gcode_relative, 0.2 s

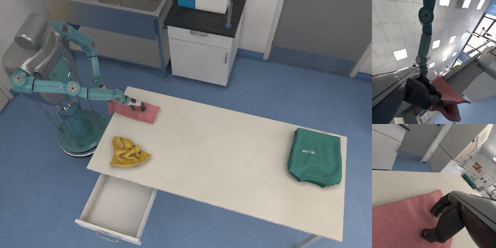R 652 18 841, 2 1 -100, 95 32 3, 43, tips 16 17 124, 21 74 125, 4 75 125. L 363 81 756, 69 -52 -51, -41 30 -86, 0, tips 11 -40 124, 21 -44 124, 6 -51 126. Base. Camera 1405 -1055 2678, -18 49 -85, 95 30 -3

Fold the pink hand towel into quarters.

T1 G91 G1 X0.0 Y0.0 Z0.0 A0.0 B0.0 C0.0 S41.2
T2 G91 G1 X6.4 Y-0.1 Z-7.2 A-0.2 B-0.3 C-0.6 S0.0
